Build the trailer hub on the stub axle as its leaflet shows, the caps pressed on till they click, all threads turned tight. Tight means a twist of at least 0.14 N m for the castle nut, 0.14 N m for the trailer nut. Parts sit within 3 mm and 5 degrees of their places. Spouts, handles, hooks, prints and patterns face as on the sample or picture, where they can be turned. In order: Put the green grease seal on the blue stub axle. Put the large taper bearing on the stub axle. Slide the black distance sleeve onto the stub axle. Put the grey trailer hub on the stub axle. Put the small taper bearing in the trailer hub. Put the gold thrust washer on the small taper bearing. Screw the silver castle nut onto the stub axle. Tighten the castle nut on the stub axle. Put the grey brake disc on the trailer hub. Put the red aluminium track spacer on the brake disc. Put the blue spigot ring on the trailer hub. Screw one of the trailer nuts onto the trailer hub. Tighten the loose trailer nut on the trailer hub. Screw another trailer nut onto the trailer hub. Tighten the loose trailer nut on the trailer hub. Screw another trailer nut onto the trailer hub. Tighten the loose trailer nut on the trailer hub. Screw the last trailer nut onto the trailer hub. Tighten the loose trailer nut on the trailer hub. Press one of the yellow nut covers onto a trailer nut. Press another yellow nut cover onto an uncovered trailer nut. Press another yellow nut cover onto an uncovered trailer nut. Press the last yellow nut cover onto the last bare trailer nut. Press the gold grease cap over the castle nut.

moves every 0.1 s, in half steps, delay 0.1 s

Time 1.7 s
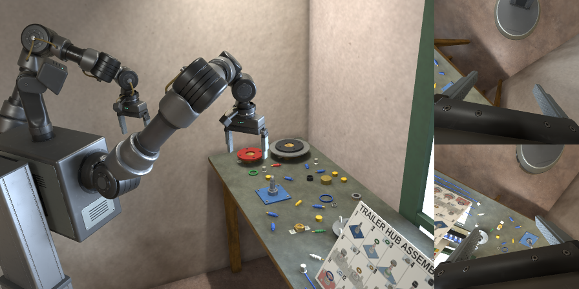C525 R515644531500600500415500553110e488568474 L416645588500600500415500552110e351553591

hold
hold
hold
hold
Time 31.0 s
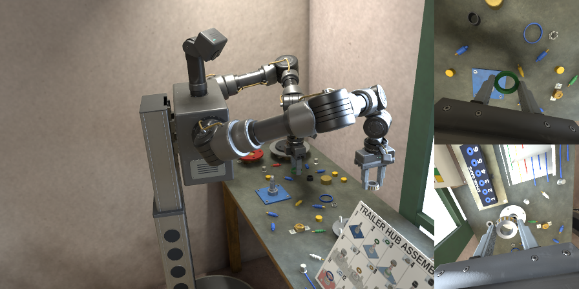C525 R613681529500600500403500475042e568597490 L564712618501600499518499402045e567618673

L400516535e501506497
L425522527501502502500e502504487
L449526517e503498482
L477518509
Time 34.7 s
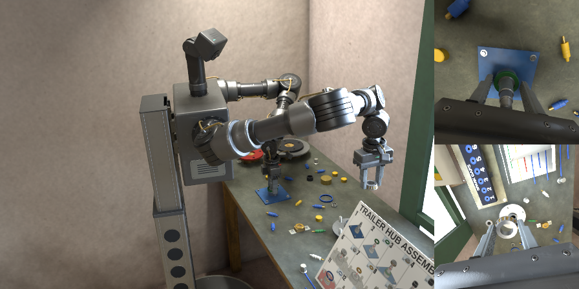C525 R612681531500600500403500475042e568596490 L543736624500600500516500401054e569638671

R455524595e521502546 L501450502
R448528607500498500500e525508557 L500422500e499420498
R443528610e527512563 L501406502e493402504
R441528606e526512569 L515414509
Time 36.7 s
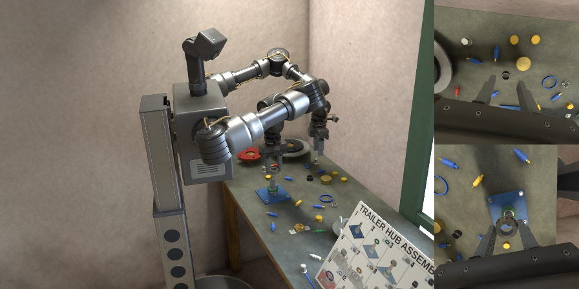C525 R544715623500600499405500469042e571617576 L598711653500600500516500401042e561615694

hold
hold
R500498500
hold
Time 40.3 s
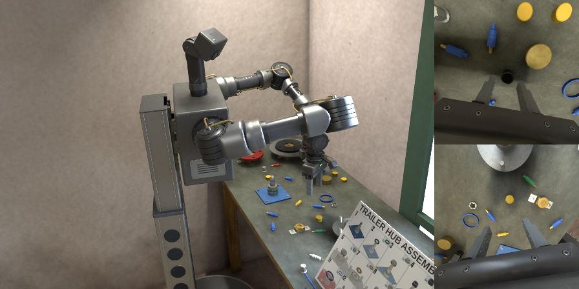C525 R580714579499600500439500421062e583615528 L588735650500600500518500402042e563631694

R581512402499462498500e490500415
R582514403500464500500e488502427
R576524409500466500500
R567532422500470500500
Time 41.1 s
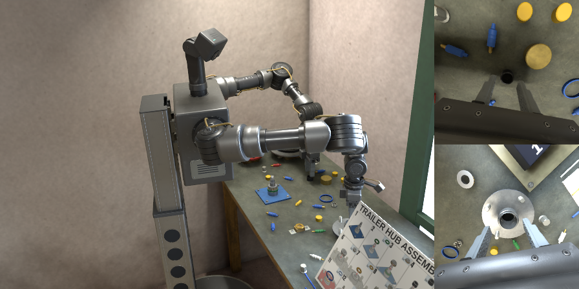C525 R605726548500600500474500403062e581620505 L588735650500600500518500402042e563631694

hold
hold
hold
L500518500
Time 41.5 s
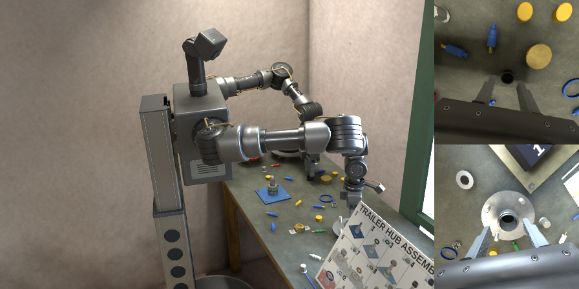C525 R605726548500600500474500403062e581621505 L588735650500600500518500402042e563631694

L502534499
L502538499
L500528500
L497518499
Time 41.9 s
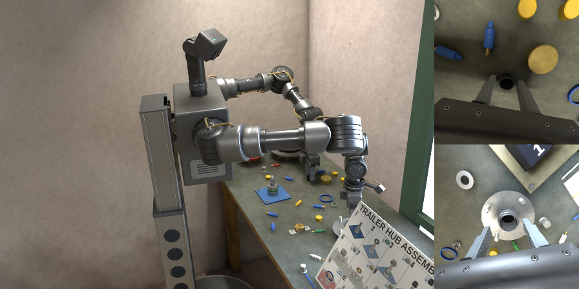C525 R606726548500600500474500403062e581621505 L589741650500600500518500402042e563635693

hold
L500500500
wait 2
L500500500500500500479
hold
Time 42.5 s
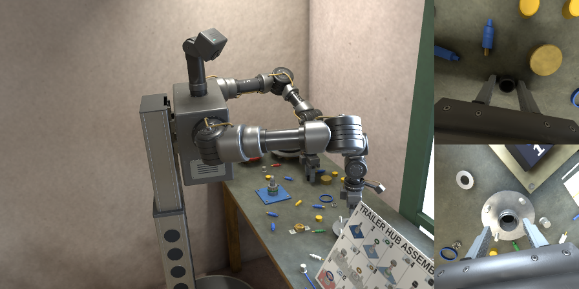C525 R606726548500600500474500403062e581621505 L588742650500600500518500402042e563637693

hold
hold
hold
hold
L497488499500500500493
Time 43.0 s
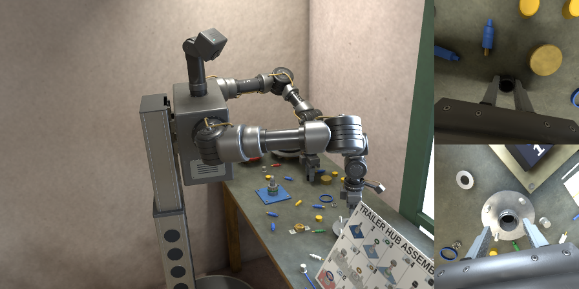C525 R606726548500600500474500403062e581621505 L588742650500600500518500402028e563637693

L493464497
L474444485
L445432468
L419434451501500502500e502452492
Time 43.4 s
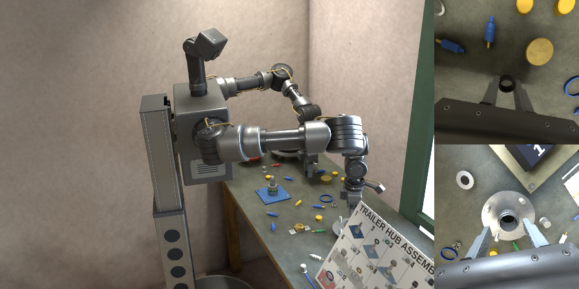C525 R606726548500600500474500403062e581621505 L585735648500600500519500402028e563632694

L403440445e506456475
L395448440e510464463
L393450436e513466452
L395454440e514468435
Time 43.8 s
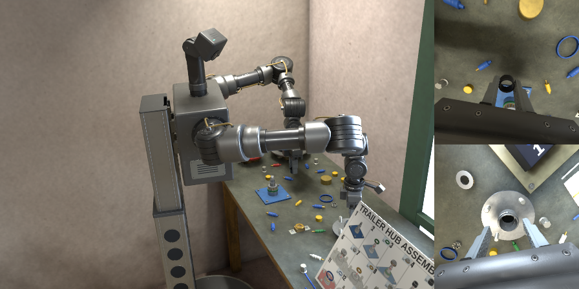C525 R606726548500600500474500403062e581621505 L565722636500600500518500402028e564624690

L396458441501502502500
L413474450
L438496463
L464510480
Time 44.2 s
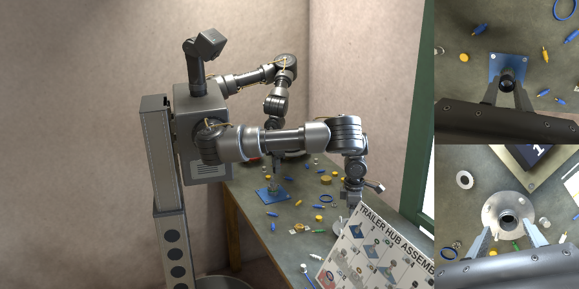C525 R605726548500600500474500403062e581621505 L546715625500600501518501402028e567618676

L484508493498500501500
hold
hold
hold
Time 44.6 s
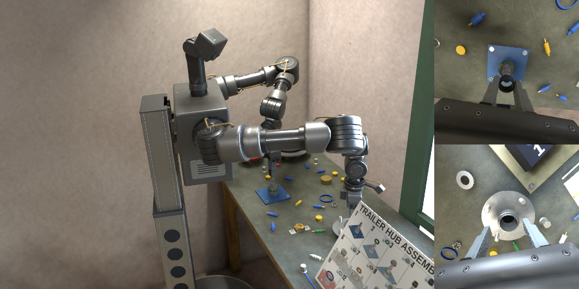C525 R606726549500600500474500403062e581621505 L543717624500600500518500402028e568619672

R495504496 L499502498
R494512494 L499508498
R495528496e501532490 L500524500
R499540498e503542493 L500540500
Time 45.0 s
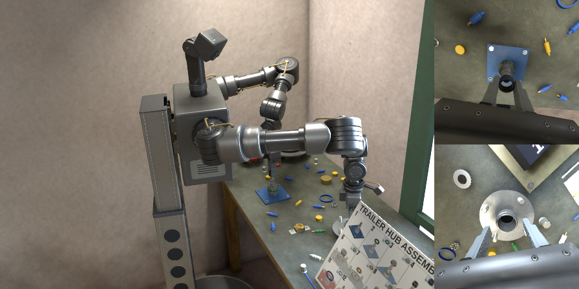C525 R605728548500600500474500403062e581622504 L543718624500600500518500402028e568620671

R499542498 L500548500
R500534500 L500548500
R500520500 L501538502
L500528500
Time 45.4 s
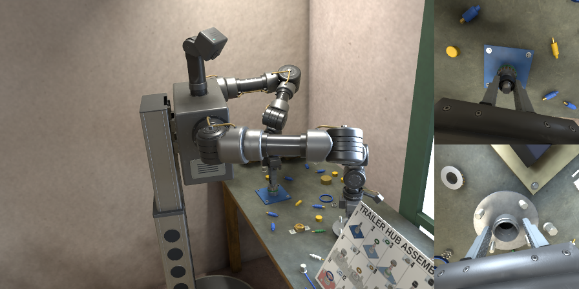C525 R605736548500600500474500403062e581629504 L543727624499600500517500402028e569629671

L500516500
hold
hold
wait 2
L500504500
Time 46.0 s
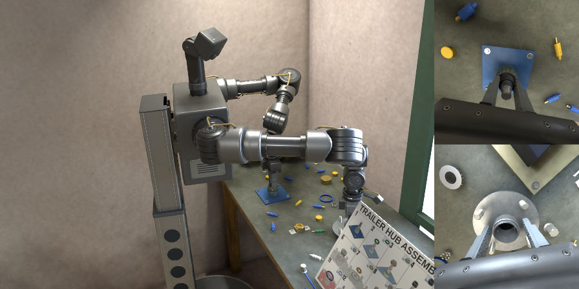C525 R605736548500600500474500403062e581630504 L543730624500600500518500402028e569633671

L500506500
L500508500
hold
hold
R501500502501500502478
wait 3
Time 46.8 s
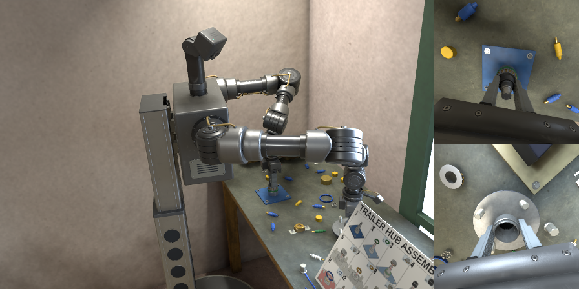C525 R605736548500600500474500403048e581630504 L543730624500600500518500402028e569633671

hold
R502500499500502500492
L500506500
L500502500
R500488500 L500500500500500500510
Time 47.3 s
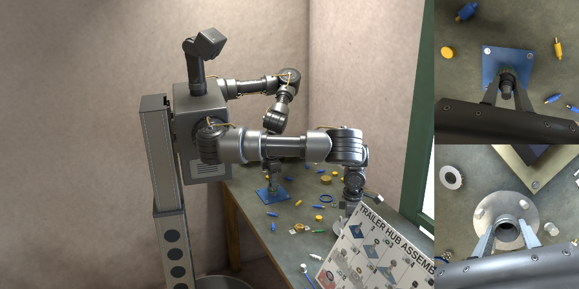C525 R605736548500600500474500404048e581630504 L543730624500600500518500402028e569633671

R498468501 L500500500500500500508
R491446512
R478434530500502500500
R460432550500504500500 L497484502
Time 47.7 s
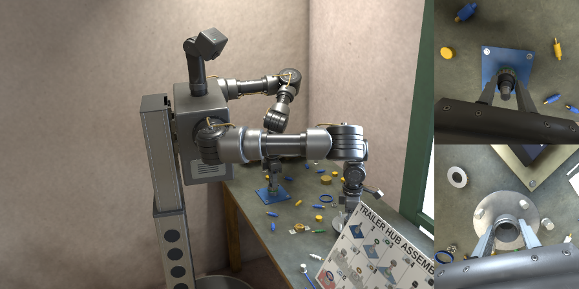C525 R604729549499600500473500404047e581627503 L544730623500600500518500402036e569633671

R446444568500506500500 L498458501
R435456582500506500500e508474551 L502436503e495430499
R429468588500506500500e509480565 L506424506e491420508
R428472586500506500500e509484572 L523430526
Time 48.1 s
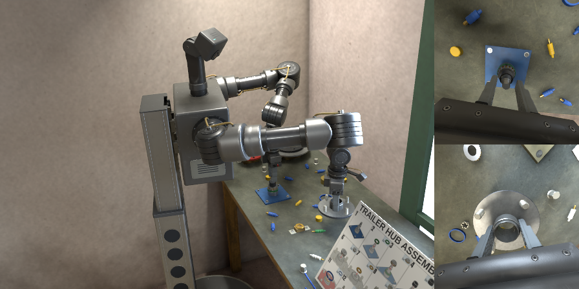C525 R592719563500600500469500405047e582620509 L544721624500600500518500402036e568625671

R428474586500506500500e506484576 L549448550500500500500
R430472589500508500500e504484580 L575470574500500500503
R430472589500508500500e501488586 L589488588
R430472589500506500500e497486591 L596496596
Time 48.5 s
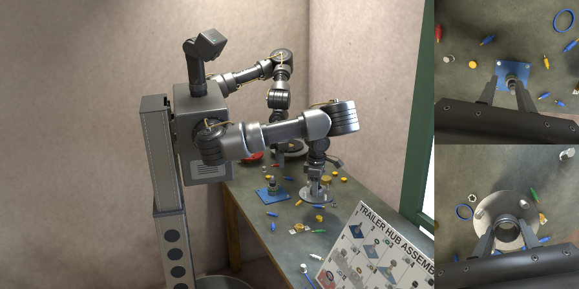C525 R578714581500600500464500407047e583617525 L555711635500600500517500402037e564614685

R428474586501506502500e490486595 L597498598
R428474586501508502500e484484597 L595498594
R428474586500508500500e479486600 L594498593
R431474587500506500500e473486598 L582500581
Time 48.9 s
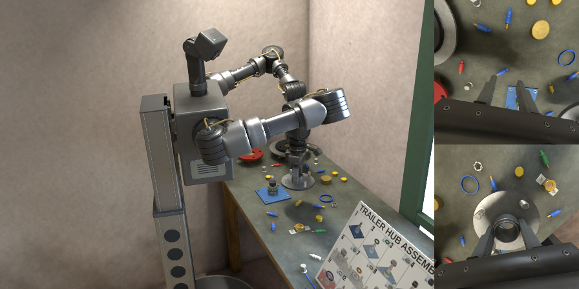C525 R563709599500600500459500409047e582614544 L575711655499600500518500402039e556614704

R431474587500506500500e470488596 L563500565
R432480581502506499500e465494592 L540500539
R435490577502506499500e465500585 L517498516
R448504560e468512571
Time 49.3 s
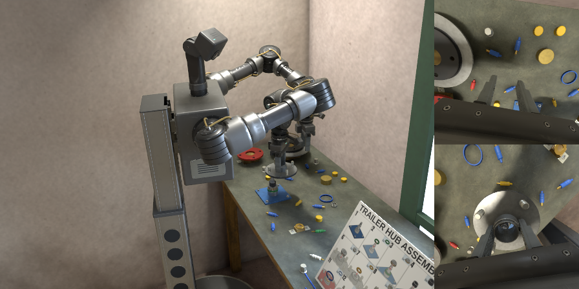C525 R549706616500600500455500411047e576613564 L587711667499600500517500402039e553614709

R466518540501502502500e478518549
R484522519e490518525
R496512505e496510509
Re499502503
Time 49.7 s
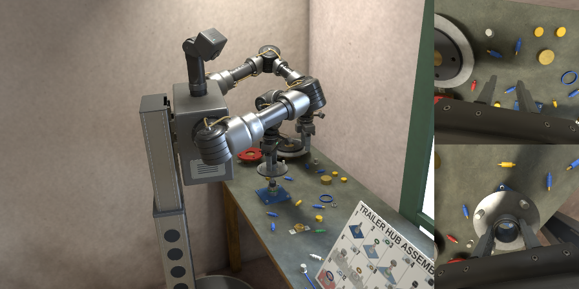C525 R543710624500600500454500411047e571616575 L587711667500600500517500402039e553614709

L499500498
hold
hold
R498498501
R497504499
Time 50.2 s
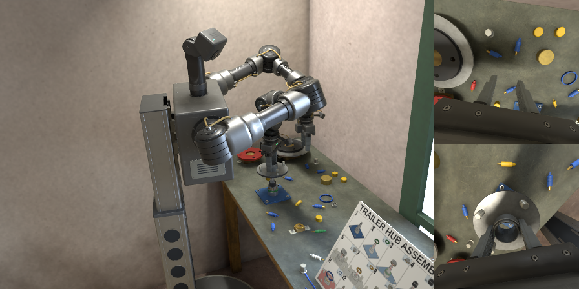C525 R543710624500600501454500411047e571616575 L587711666500600500517500402039e553614709

R496524498
R499544498
R499554498
R500554500
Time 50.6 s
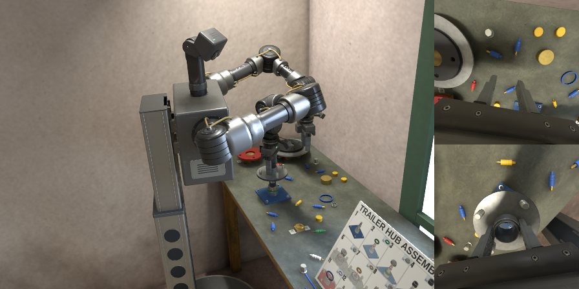C525 R543715624500600500454500411047e571621576 L587711666500600500517500402039e553614709

R500544500
R499532498
R499520498
R499516498
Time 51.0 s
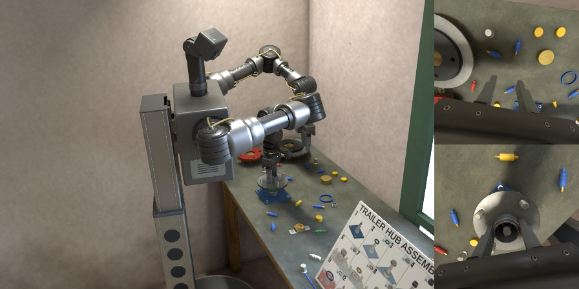C525 R543726624499600500454500411047e572629578 L587711667500600500517500402039e553614709

R498512501
R498512501
R500514500
R500514500500500500500
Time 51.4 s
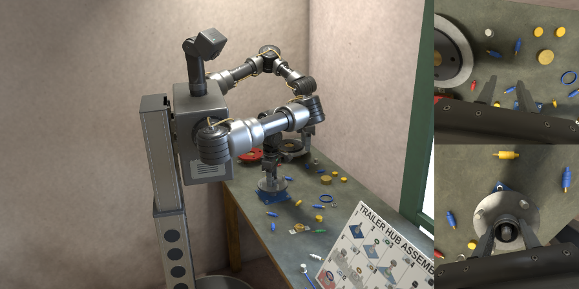C525 R543728624500600500454500411047e571631578 L587711666500600500517500402039e553614709

R500514500
hold
hold
R500518500
R500522500
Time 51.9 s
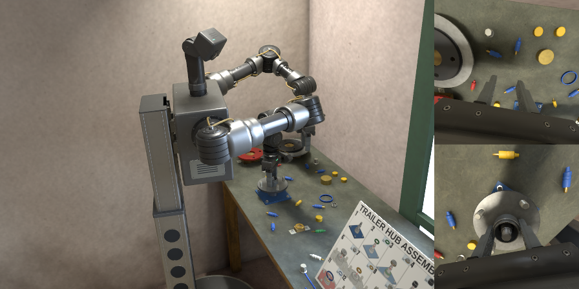C525 R543728624500600500454500411047e571631578 L587711666500600500517500402039e553614709

R500524500e496510505
R500526500
hold
hold
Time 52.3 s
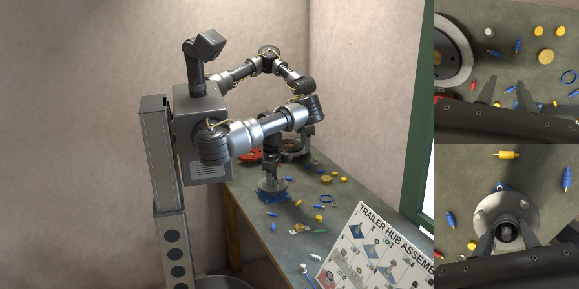C525 R543728624500600500454500411047e571630578 L586711666500600500517500402039e553615709

hold
R500530500
R500532500e502538499
R500534500e503550498
R500536500e502550496
Re500538500
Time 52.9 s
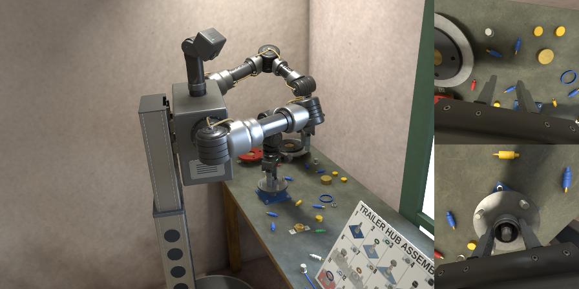C525 R543728624500600500454500411048e571632578 L586710666500600500517500402039e553614709

hold
hold
hold
R500516500
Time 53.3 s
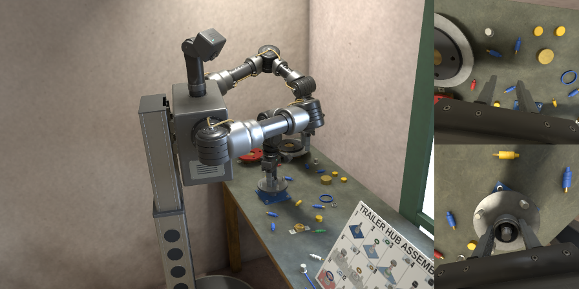C525 R543728624501600500454500411048e572634578 L586711666500600500517500402039e553614709

R499498498
R499494498
R500498500500500500510
R499498498500500500508
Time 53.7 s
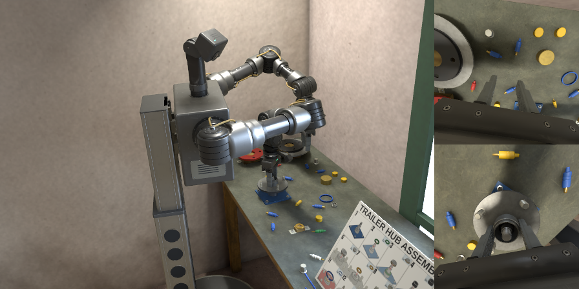C525 R543728624500600500454500411047e572634577 L587711667500600500518500402039e553614709

hold
R500500500
hold
hold
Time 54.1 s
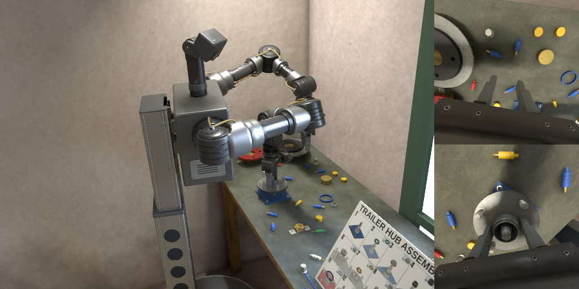C525 R543728624500600500454500411055e572634577 L587711666500600500517500402039e553614709

R497496499
R497474499
R502450499
R514436489
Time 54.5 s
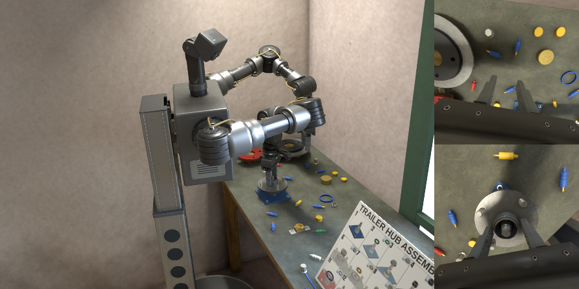C525 R543724624500600500454500411055e572632577 L587711666500600500517500402039e553614709

R530436480e510432470
R555456459e518432449
R581480441500500500495e526452428
R599502428
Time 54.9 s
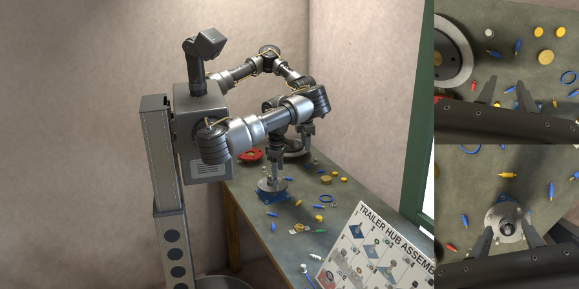C525 R551714618500600500454500411055e574620571 L587711667500600500517500402039e553614709

R607514425
R611520421
R609520422
R609520422
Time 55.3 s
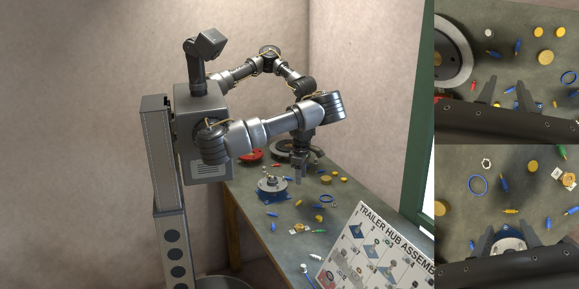C525 R573716603500600500454500411050e581619551 L587711666500600500517500402039e553614709

R609520422
R609520422
R609520422e504506446
R609520422e502506461
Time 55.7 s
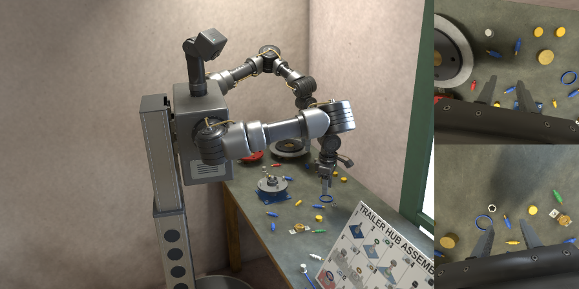C525 R595720586499600500454500411050e584621535 L587711666500600500517500402039e553614709

R610518423
R610518423
R606522424
R600532430e504546502
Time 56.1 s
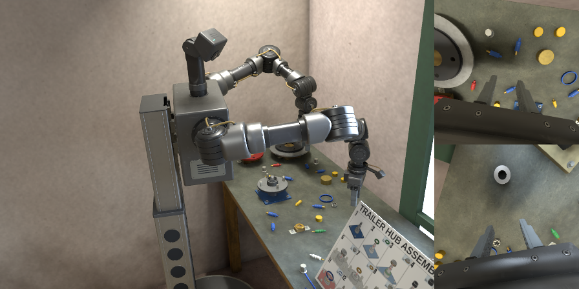C525 R618724570499600500454500411050e584623529 L587711666500600500517500402039e553614709

R587540440e504564514
R559550459e499570522
R531550478
R512534493
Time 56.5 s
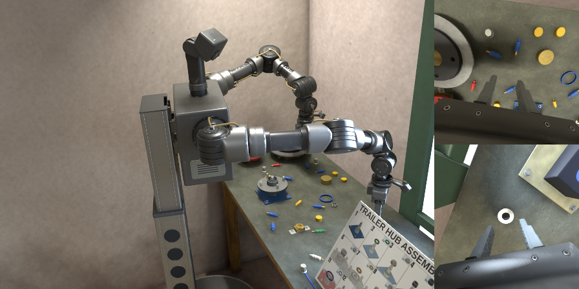C525 R634733559499600501454500411050e585635531 L587711666500600500517500402039e553614709

hold
hold
hold
hold
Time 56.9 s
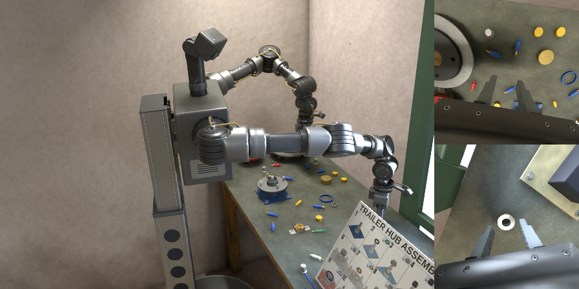C525 R635736559500600500454500411050e585639533 L587711666500600500517500402039e553614709

hold
hold
R500502500
hold
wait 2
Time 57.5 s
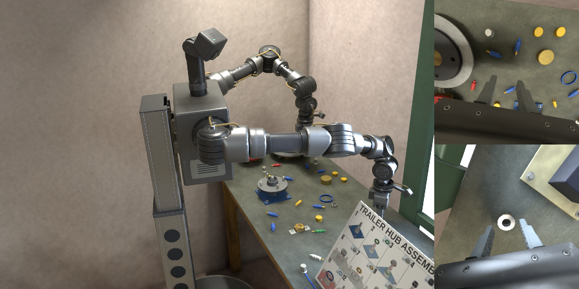C525 R635736559500600500454500411050e585639533 L587711666500600500517500402039e553614709

R500510500
R500520500
R500524500
R500520500
hold
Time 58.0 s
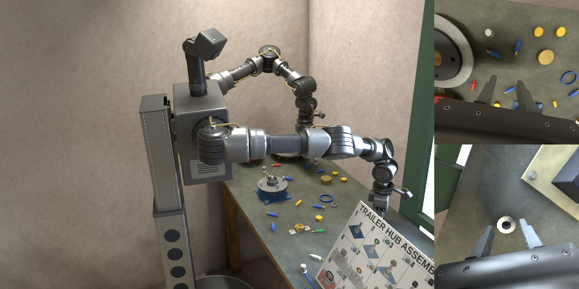C525 R635739559500600500454500411050e584642534 L587711666500600500517500402039e553614709

hold
hold
R500500500
R500500500500500500479
hold
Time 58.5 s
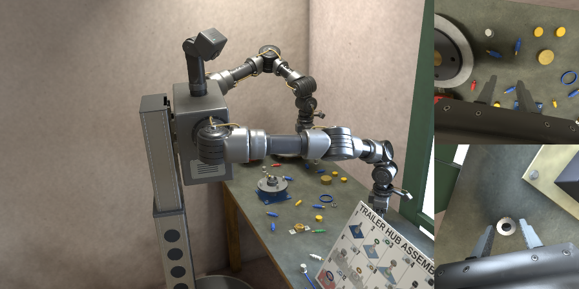C525 R635741559500600500454500411050e584643535 L587711666500600500517500402039e553614709

hold
hold
R500496500
R498476501500500500493
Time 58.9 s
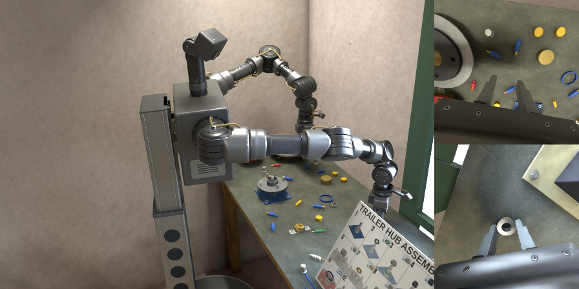C525 R635741559500600500454500411035e584643535 L587711666500600500517500402039e553614709

R491452505500502500504
R475438517
R452438532
R428446551
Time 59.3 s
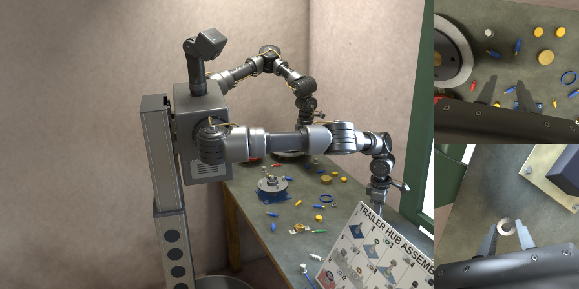C525 R632732561500600500453500412035e585636531 L587711666500600500517500402039e553614709

R409458565
R398468571
R395474574e499478510
R396476575e499480529
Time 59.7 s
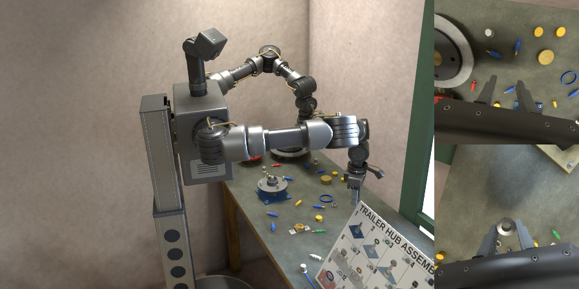C525 R613723574501600500453500412035e585629526 L587711666500600500517500402039e553614709

R396478575
R396478575498502501500
R396478575e496480559
R397476572e491466569
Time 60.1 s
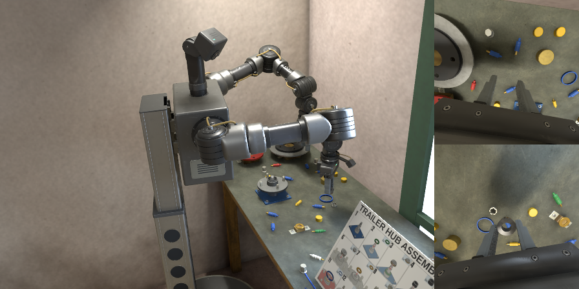C525 R592719590501600500452500412035e584626533 L587711666500600500517500402039e553614709

R397476572501500502500e486472577
R395476574e484484578
R396476575501502502500e478476586
R398478571e469468594
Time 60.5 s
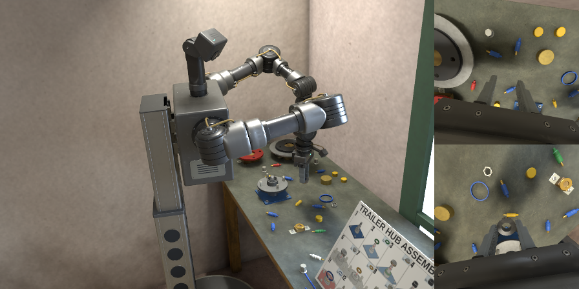C525 R570714605500600500452500412035e582620548 L587711666500600500517500402039e553614709

R398480571e462472596
R402490569
R414500562
R439518542
